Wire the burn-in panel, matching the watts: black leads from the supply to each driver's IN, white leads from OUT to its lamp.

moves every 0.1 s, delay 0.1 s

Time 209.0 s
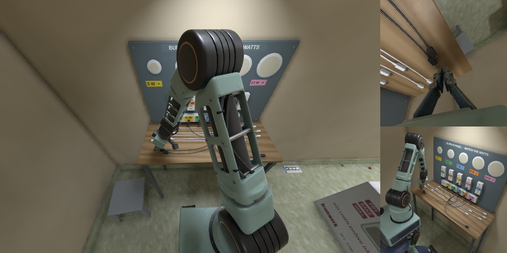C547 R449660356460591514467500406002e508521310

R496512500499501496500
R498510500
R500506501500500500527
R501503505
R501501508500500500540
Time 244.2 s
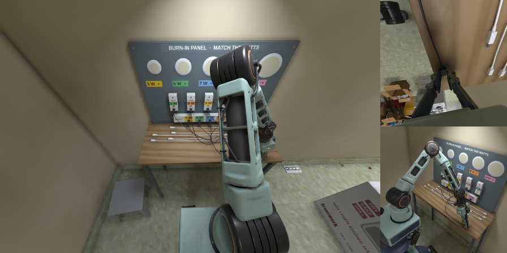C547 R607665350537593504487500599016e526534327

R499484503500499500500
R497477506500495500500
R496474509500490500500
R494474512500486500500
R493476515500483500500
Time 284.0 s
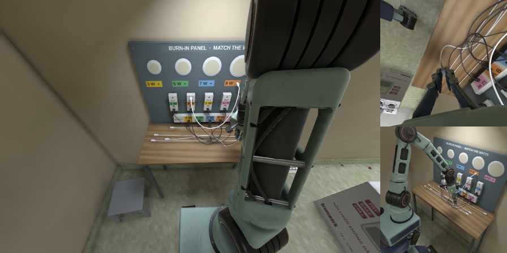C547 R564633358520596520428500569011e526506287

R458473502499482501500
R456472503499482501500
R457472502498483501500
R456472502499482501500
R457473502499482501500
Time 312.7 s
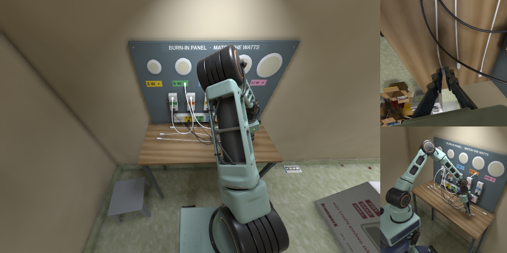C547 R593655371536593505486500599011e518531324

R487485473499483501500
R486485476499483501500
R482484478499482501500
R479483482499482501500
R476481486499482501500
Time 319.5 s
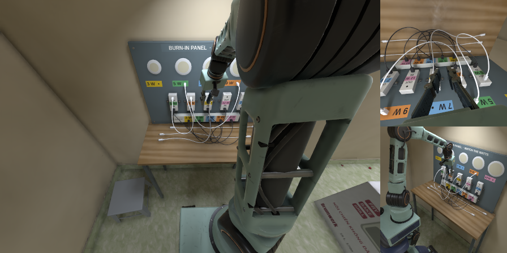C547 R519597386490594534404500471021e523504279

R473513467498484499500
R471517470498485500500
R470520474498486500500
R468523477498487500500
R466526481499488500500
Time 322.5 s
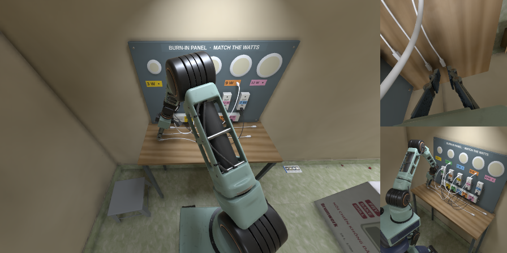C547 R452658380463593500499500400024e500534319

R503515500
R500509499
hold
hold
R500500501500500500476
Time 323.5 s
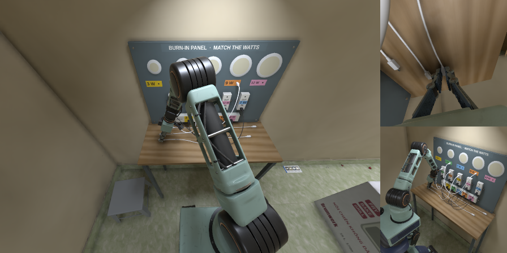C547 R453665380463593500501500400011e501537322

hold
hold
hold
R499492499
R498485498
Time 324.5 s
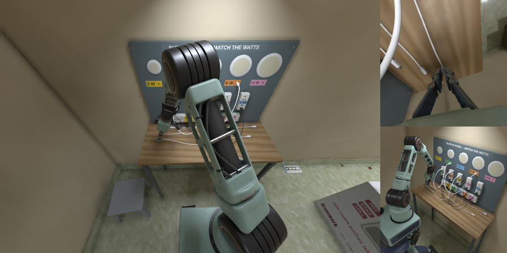C547 R454654371467594504486500401011e500527312

R507483471498516494500e489480462
R508482475499516495500
R508479478499517496500
R509475484499517498500
R511472489500517499500
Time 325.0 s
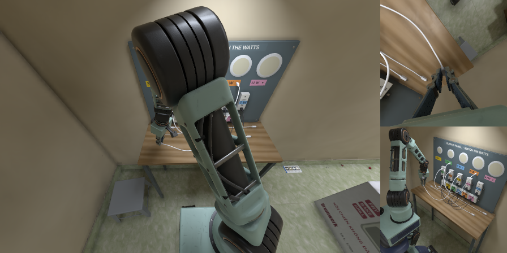C547 R458643357477597511456500410011e497515292

R512468495501517500500
R513465500501517501500
R514463504502517502500
R514462507503517502500
R512462510502517502500
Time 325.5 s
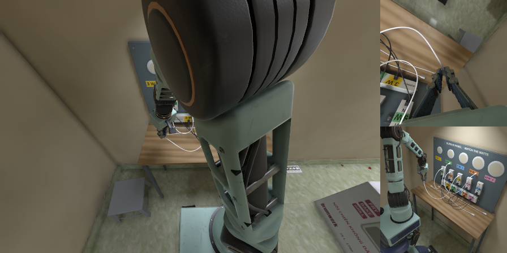C547 R465624356480596521429501429011e506507277

R509465513502517502500
R505467518503516502500
R502469522503515502500
R498472527503515502500e489503500
R494475533503514501500
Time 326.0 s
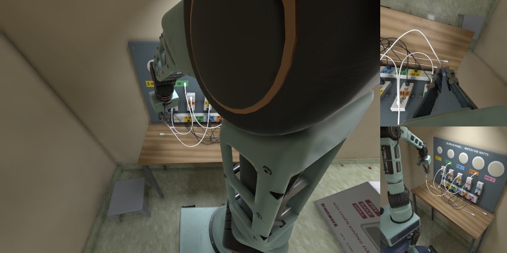C547 R469605366484594531411500454011e513504271

R489477538503513501500
R487479542503513501500
R485480544503513501500
R484480544503513501500
R484481541502513501500
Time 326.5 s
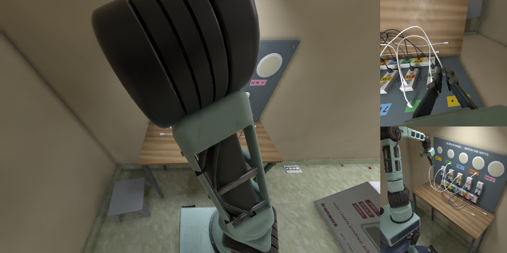C547 R462593388492592538402500478011e498510278

R484480539501512501500
R486485533499510500500
R489490527498507500500
R494495520499504501500
R498499514500501501500
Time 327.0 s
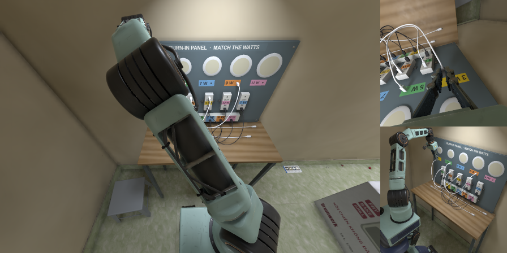C547 R455585406499593537400500497011e485524295

R499499507
hold
hold
hold
hold
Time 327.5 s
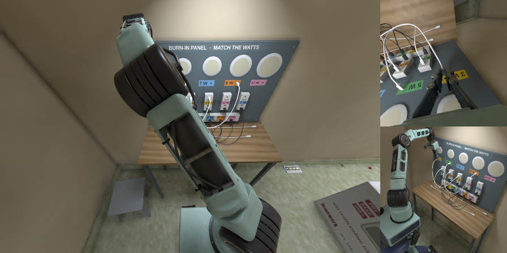C547 R455585408499593537400500497011e485527299

R502501502
R504501505
R503501508
R501500509
R499501509
R499501509
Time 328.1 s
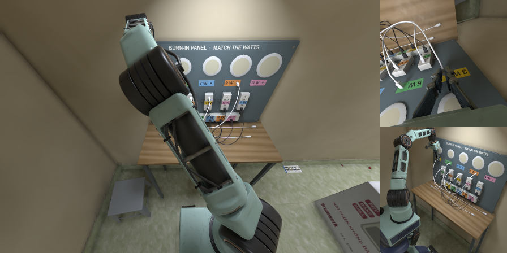C547 R456585411499593537400500497011e485529302

hold
hold
hold
R500501507
R500501510
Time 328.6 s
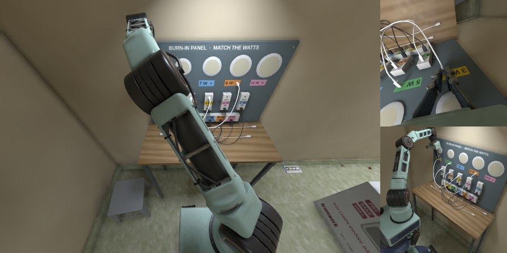C547 R455585413499593536400500497011e485531305

R500501512
R500501512
R500501513
hold
hold
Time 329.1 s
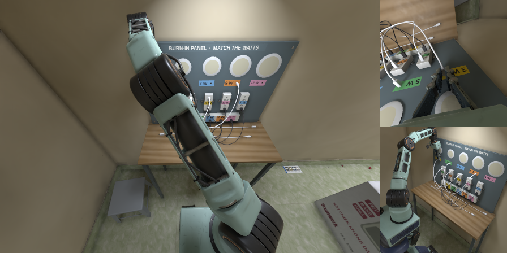C546 R455585415499594535400500498011e485533309

R500501511
R501501506
R501501501
R501501500
hold
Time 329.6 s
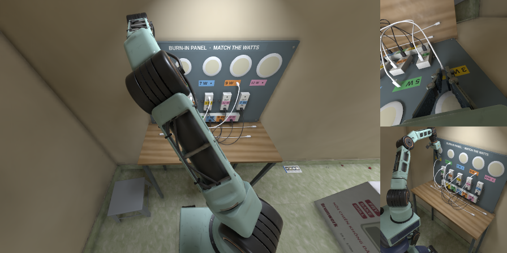C547 R455585413498593537400499497011e485531306

hold
R501500501500500500510
hold
hold
hold
R499499499
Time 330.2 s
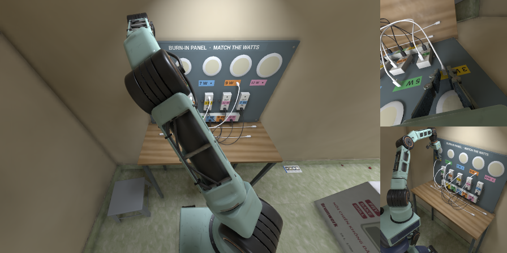C547 R456585413498593537400499497021e485530305

R499492497e497500497
R499484493
R494481489500497499500
R488484487500493500504
R481492487500488500500
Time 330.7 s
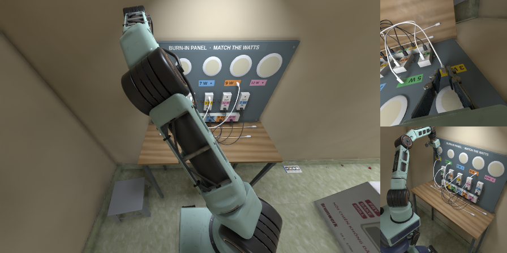C547 R454578410498593537400500494021e485528302

R475499487500485500506
R473506488500484500500
R473510488501483500500
R478516489500483500500
R482523490499483500500
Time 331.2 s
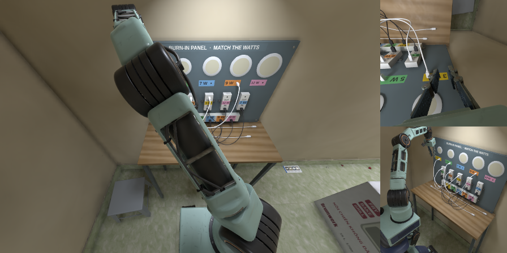C547 R442579404488592536405500468028e485526298

R487529492499484500500
R489534491499484500503
R493539492499485499500
R496545493499485499500
R499547494498486499500e498506507
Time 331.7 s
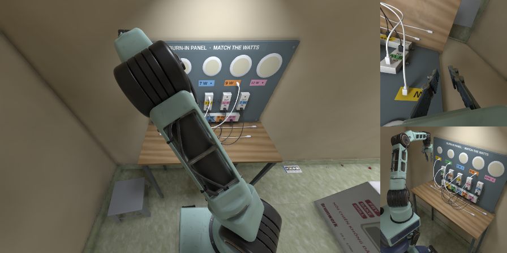C547 R434597399479593529420500441031e486526299

R500547494498486499500
R502550494499486499500
R504549495500487500500
R506548495500487501500
R509547496501488502500
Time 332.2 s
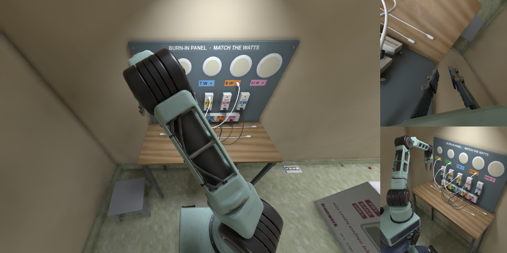C547 R435626395473594520440500420031e486531306

R514543497502490503500
R519539497501492502500e511506515
R522534497501495501500e510505513
R523530496500497501500e512503512
R520521496500498501500
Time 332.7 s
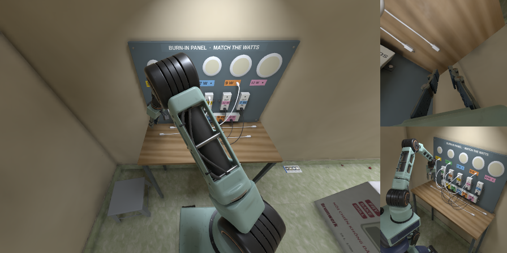C547 R443647394467593518453500412031e491533313

R515514497500498500500
R507507499
hold
hold
hold
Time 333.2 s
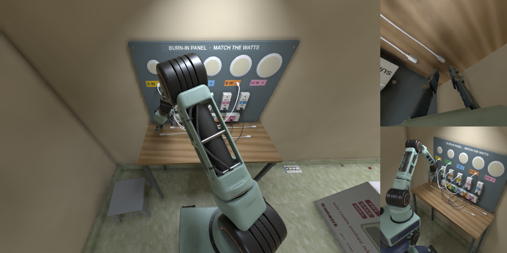C547 R450654393466593517455500411031e495534316

hold
R503505499500497500500
R506511497500494500497
R509517496500491500500
R508520496500490500500
R506519498500493500500
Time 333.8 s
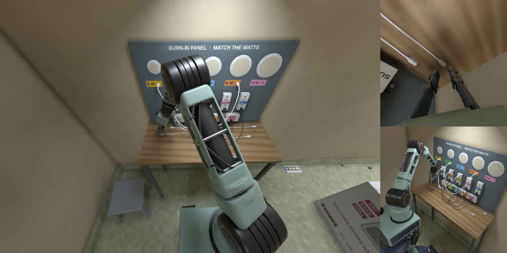C547 R452658391465593514463500407028e497535319

R502515499
R500507499
R500502500
hold
R500500500500500500472
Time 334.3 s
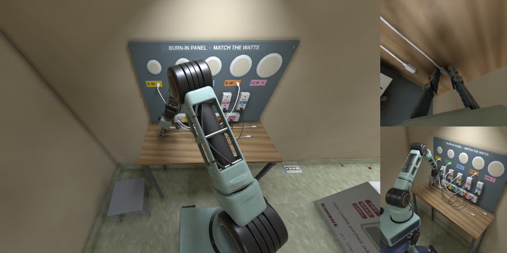C547 R453665391464593512468500405028e499539323

hold
hold
hold
hold
hold
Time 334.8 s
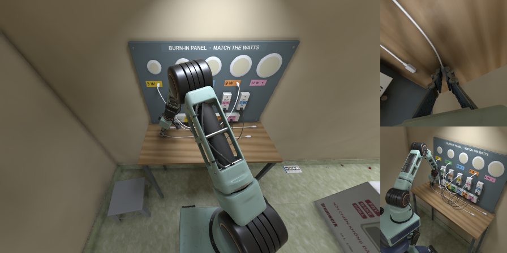C547 R453664391464593512469500405011e499538323

hold
hold
R499494499
R500487495
R504480486500501500500
R510477476
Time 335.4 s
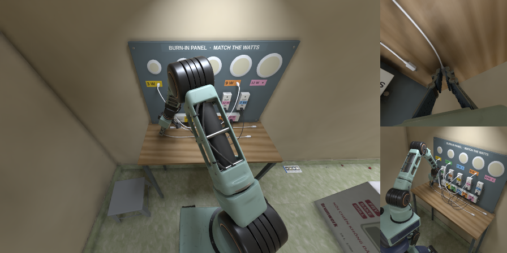C547 R454661389464593512468500405011e500536321

R516479467500501501500
R521483460499502501500e517470474
R523485458499502500500
R523484458500502500500
R525482463499503500500
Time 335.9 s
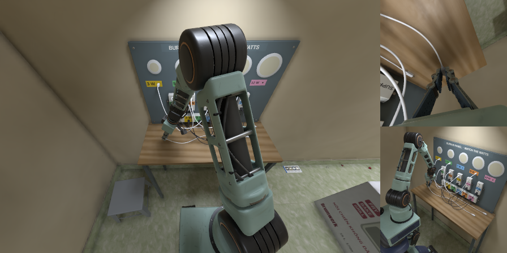C547 R464650369464592514465501406011e508520308

R526480469498505500500
R529477477498508499500
R531474485498510498500
R533470493497513497500
R535467501496515497500
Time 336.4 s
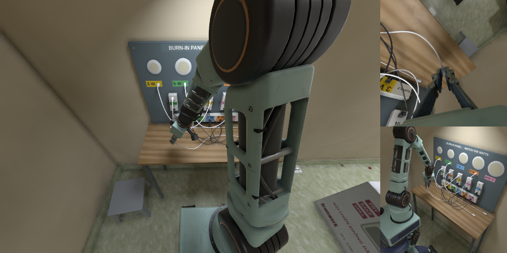C547 R479637356467593518451499413011e519507289

R536465504496516497500
R537464505497516496500
R537464505497516496500
R538464505496517496500
R537464506497517496500
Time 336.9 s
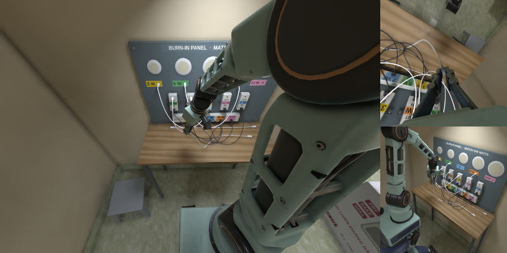C547 R499618357477595521428498431011e527502273

R536465508497517497500
R534466512498516497500
R531470518499515498500
R526473523500514499500
R522476529502514499500
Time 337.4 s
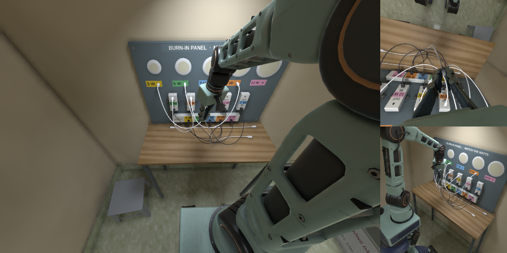C547 R517600363487597522410499456011e533501266

R518480535504513500500
R514482540505512500500
R512483545506511501500
R510485547506511501500
R510487547506512501500
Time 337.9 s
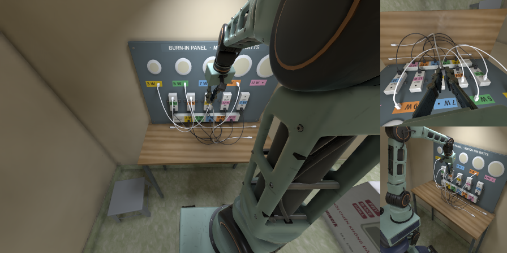C547 R526588387493594532402500480011e527503279

R509489545505512501500
R507492540503511501500e486511530
R505495535502509500500
R502498526501505500500
R501499516
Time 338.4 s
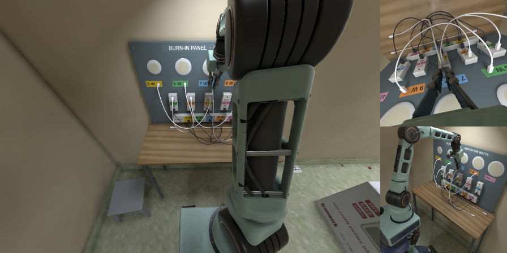C547 R530585406499593537400500497011e522508292

R500500507
hold
hold
hold
R501500503
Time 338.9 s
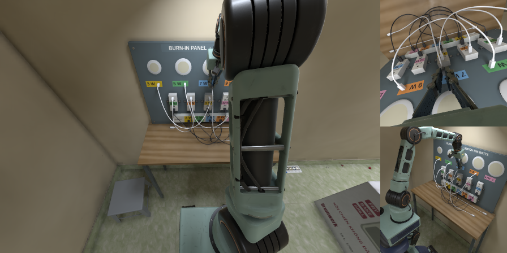C547 R530585409499593537400499498011e521510296

R502500506
R502500508
R500500509
R500500510
R500501509
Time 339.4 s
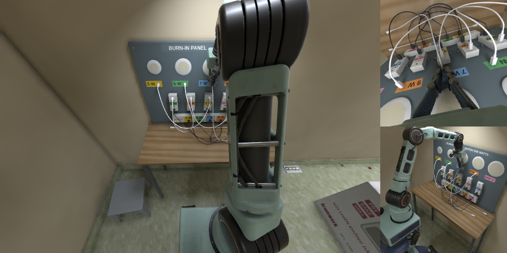C547 R530585413499593537400500497011e521512300

R500501508
hold
hold
R499501509
R499501512
R499501514
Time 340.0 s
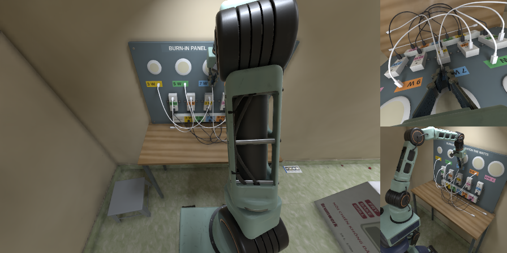C547 R530584415499594535400500498011e520513303

R499501514
R499501513
hold
hold
R499501511
R500501506
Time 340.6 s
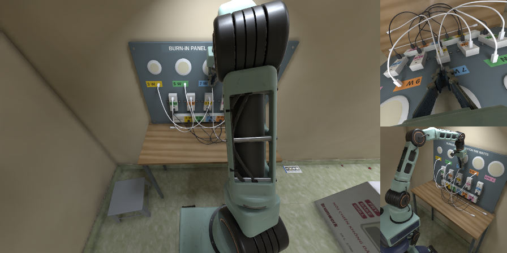C546 R530584416499594534400499498011e520515306

R500501500
R500501499
hold
hold
R500500500500500500510
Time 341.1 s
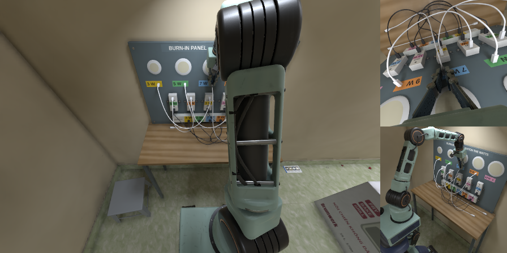C547 R530585415499593537400500498011e521513302

hold
hold
hold
R500496498
R500488494
